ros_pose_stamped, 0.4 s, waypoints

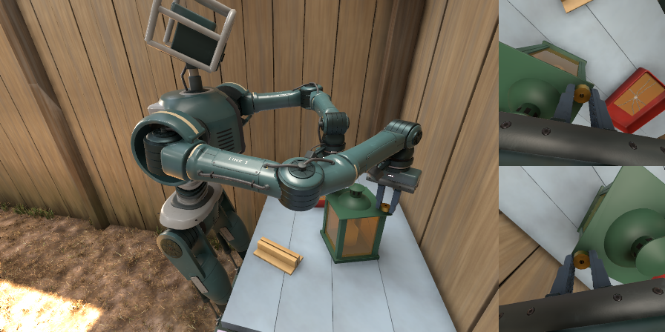R 578 -55 197, 1 0 -100, -88 48 0, 23. L 430 16 198, 1 0 -100, -53 85 0, 23. Base. Camera 385 -665 614, -27 85 -45, 96 27 -6
right_pose: {position: {x: 0.5780, y: -0.0553, z: 0.1969}, orientation: {x: -0.510, y: 0.860, z: 0.000, w: 0.004}}
right_gripper: {position: 0.0232}
left_pose: {position: {x: 0.4304, y: 0.0160, z: 0.1976}, orientation: {x: -0.274, y: 0.962, z: 0.001, w: 0.006}}
left_gripper: {position: 0.0232}
base: {forward: 0.0000, left: 0.0000, turn_left: 0.000}

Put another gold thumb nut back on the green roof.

right_pose: {position: {x: 0.5774, y: -0.0557, z: 0.1960}, orientation: {x: -0.831, y: 0.556, z: 0.001, w: 0.003}}
right_gripper: {position: 0.0382}
left_pose: {position: {x: 0.4293, y: 0.0146, z: 0.1971}, orientation: {x: -0.662, y: 0.749, z: 0.002, w: 0.005}}
left_gripper: {position: 0.0382}
base: {forward: -0.0005, left: 0.0000, turn_left: 0.000}
